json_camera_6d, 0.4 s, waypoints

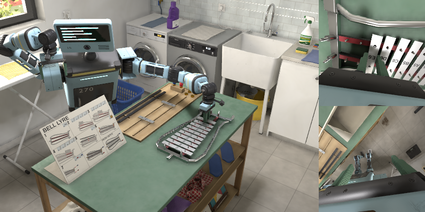R -561 -167 1754, 0 86 51, -93 18 -31, 110. L 287 81 2005, 0 86 51, -59 41 -69, 24. Base. Camera 1145, 0 -86 -51
{"right": {"position": [-0.561, -0.167, 1.754], "rotation": [0.361, 0.481, -0.799, -0.933, 0.183, -0.311], "gripper": 0.110}, "left": {"position": [0.287, 0.081, 2.005], "rotation": [0.809, 0.299, -0.506, -0.588, 0.414, -0.695], "gripper": 0.024}, "base": [0.000, 0.000, 0.000]}

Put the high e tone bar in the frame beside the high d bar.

{"right": {"position": [-0.561, -0.167, 1.754], "rotation": [0.361, 0.481, -0.799, -0.933, 0.183, -0.311], "gripper": 0.110}, "left": {"position": [0.287, 0.087, 2.009], "rotation": [0.809, 0.299, -0.506, -0.588, 0.414, -0.695], "gripper": 0.000}, "base": [0.000, 0.000, 0.000]}
